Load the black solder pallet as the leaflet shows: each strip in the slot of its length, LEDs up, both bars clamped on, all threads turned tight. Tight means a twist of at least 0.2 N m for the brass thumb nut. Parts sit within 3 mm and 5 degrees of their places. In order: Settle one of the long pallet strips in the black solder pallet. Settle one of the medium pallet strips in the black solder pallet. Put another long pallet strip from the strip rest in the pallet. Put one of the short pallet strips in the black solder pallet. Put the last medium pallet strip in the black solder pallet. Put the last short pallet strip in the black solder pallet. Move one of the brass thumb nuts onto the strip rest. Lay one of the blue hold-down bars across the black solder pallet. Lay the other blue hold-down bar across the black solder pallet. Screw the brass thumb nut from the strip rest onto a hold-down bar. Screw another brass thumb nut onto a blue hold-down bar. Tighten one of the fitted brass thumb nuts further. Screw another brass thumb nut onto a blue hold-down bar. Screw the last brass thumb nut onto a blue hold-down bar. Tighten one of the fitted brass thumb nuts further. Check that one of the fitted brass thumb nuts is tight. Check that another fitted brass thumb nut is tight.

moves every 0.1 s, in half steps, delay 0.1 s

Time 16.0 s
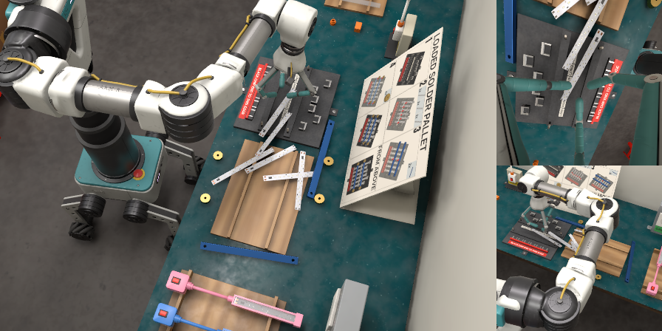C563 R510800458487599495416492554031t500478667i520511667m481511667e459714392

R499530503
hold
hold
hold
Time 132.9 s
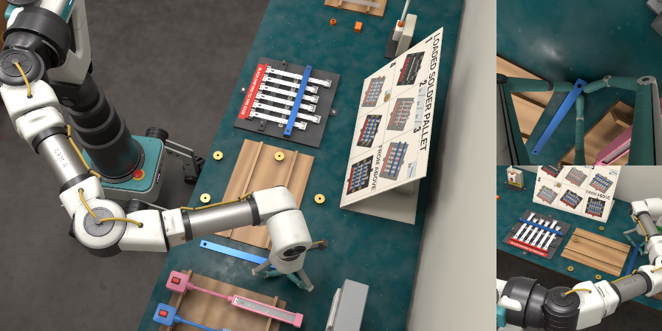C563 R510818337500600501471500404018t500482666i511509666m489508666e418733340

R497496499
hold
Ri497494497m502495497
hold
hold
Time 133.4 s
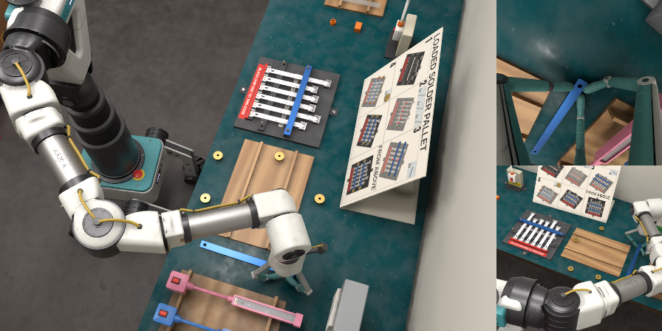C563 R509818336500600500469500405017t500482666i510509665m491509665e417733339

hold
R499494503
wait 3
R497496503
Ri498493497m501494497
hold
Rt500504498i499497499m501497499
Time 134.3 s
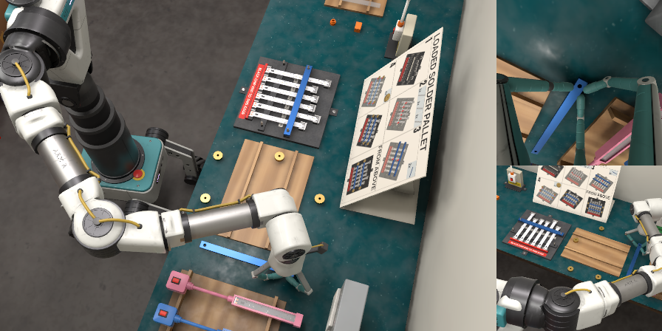C563 R509817336500600500470500405017t500482666i510509665m491509665e417733339

Rt500501500i500500501m500500501
Rt500499500i501501500m499501500
Rt500498500i502501500m498501500
Rt500498499i502501499
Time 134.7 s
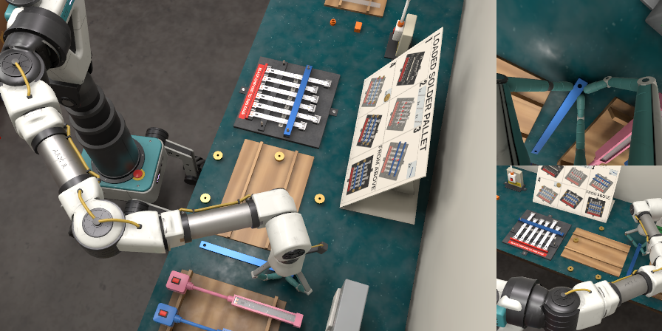C563 R509817336500600500470500405019t500481667i510510666m490510666e417733339

Rt500498500i503501500m497501500
Rt500495501i508503501m492503501
Rt500496501m491503501
Ri506501501
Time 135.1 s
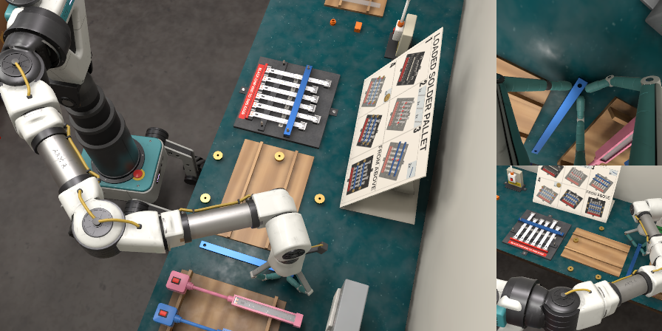C563 R509817336500600500470500405027t500477666i515512666m486511666e417733339

Ri503500501m497500501
hold
hold
R499476503
R493458503
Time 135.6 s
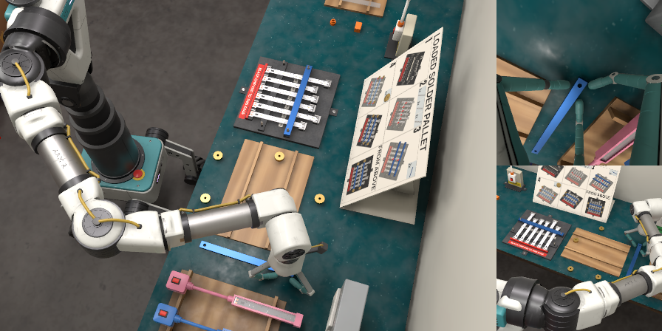C563 R509817336500600500470500405037t500475667i521513667m479513667e417733339

R462444514499502498500
R425448527e433478459
R393462539500502500500e403478450
R378478545500504500500e397482452
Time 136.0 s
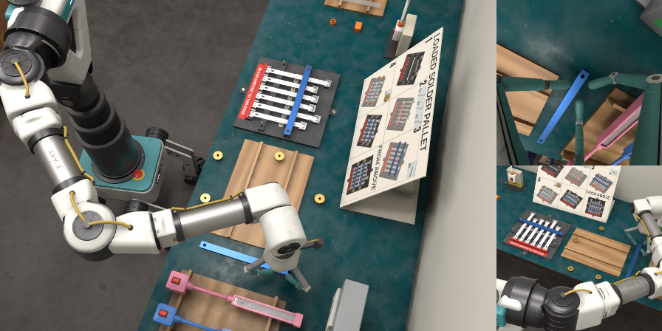C563 R505811337500600500469500405037t500475667i521513667m479513667e412731336

R392490541
R416496533501502502500
R448496522
hold
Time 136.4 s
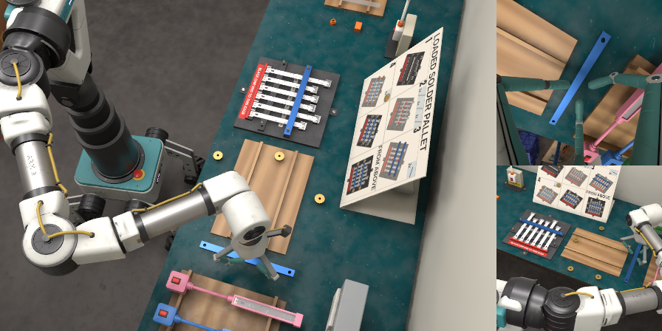C563 R488808343501600499467500405037t500475667i521513667m479513667e397728329

hold
hold
hold
hold
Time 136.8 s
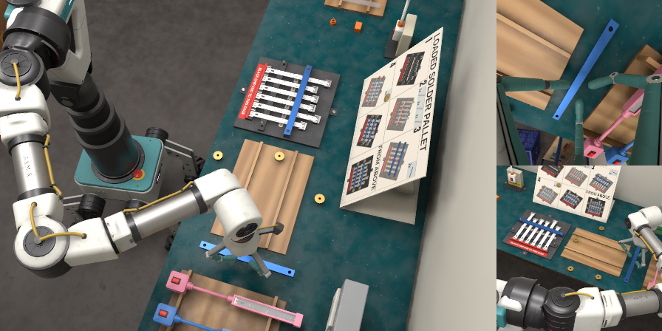C563 R485808344500600500467500405037t500475667i521513667m479513667e394728328

R500512500
R500528500
R500540500
R500542500498500501500
R499538503
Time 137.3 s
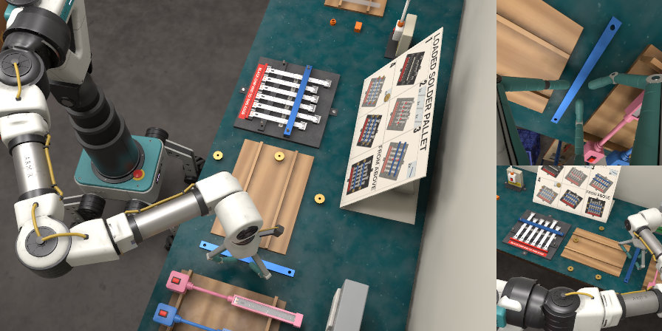C563 R485812344500600500467500405037t500475667i521513667m479513667e395729329

R499530503
R499518503
hold
Rt500500501
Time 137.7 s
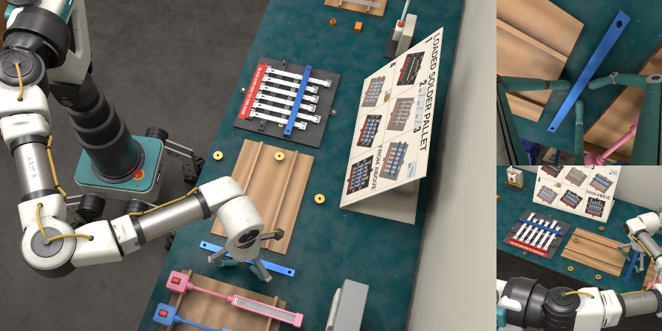C563 R485817344499600500467499405037t500475667i521513667m479513667e396731329

hold
hold
Rt500504501i496497500m504497500
Rt500509501i491494500m509494500
Rt500511501i490494500m510494500
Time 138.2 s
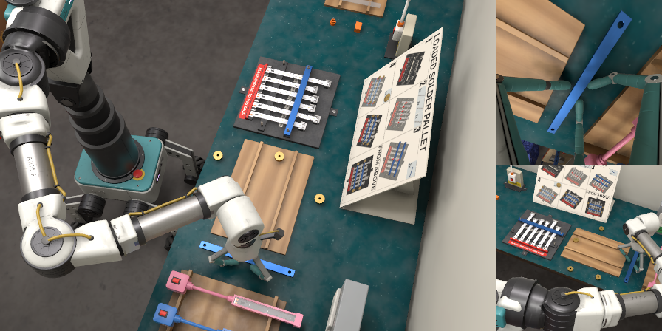C563 R485818344500600500467500405031t500479667i519511667m481511667e396731329

Rt500500499i499499499m502499499
Rt500502497i499497496m502497496
Rt500506495i496495495m505495495
Rm504495497
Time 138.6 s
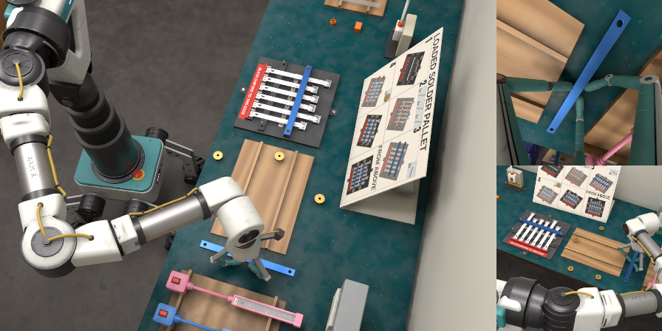C563 R485818344500600500467500405021t500481666i514509666m487509666e396731329

Rt500508497i495495498m505495497
Rm504495498
hold
Rm502494498
hold
Ri498494498
R498490501
R498476501
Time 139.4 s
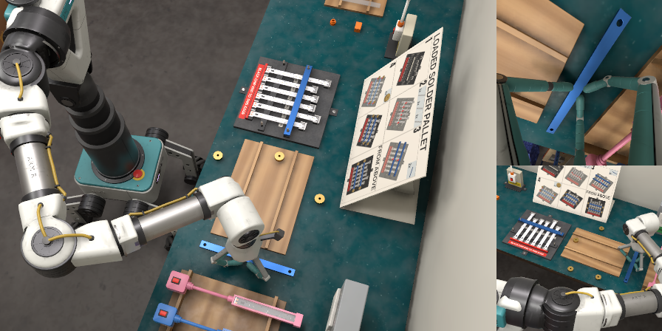C563 R485818344499600499467499405018t500482665i511508665m489508666e396731329

R499452503
R499428509500498500500
R504424535500488500500i499494498m501493498
R513438577500472500500e525486507
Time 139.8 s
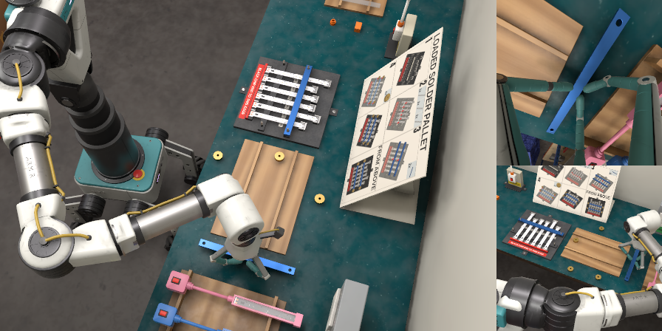C563 R485813344499600499467499405018t500482666i511508666m489508666e395730329

R521460621500456500500e547490515
R526478650500446500500i496496497m505496496
R526490665500440500500
R527494669502438499500
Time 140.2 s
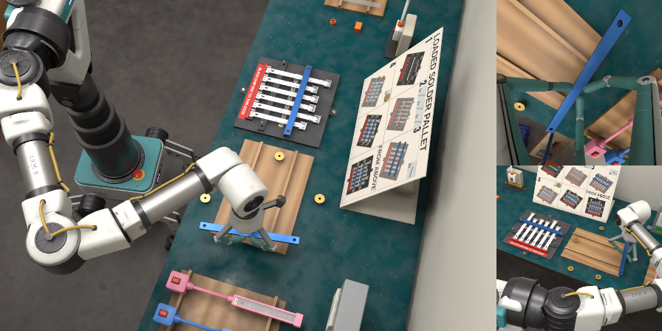C563 R488805359500600499486499401018t500482666i511508665m489508666e401728331

R526496671503438501500
R526496671503438501500e594512554
R526498671502436499500e597510561
R526498671502436499500e599508569
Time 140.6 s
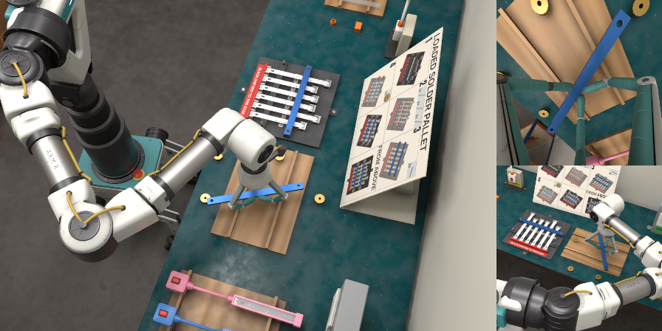C563 R493805386499600500520500402017t500482666i510509665m491509665e415730338

R526498671502436499500e597510576
R526496671502438499500e600510588
R528496670501438497500e597508596
R528496670501438497500e593508602
